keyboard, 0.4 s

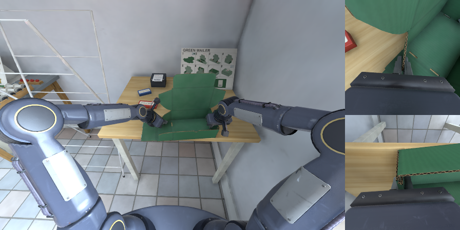R 221 523 467, -2 93 36, -100 0 -6, 9. L -45 529 508, 50 74 46, 67 1 -74, 4. Base. Camera 1347, 0 68 73, 100 0 0

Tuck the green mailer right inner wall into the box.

R> f2 x1
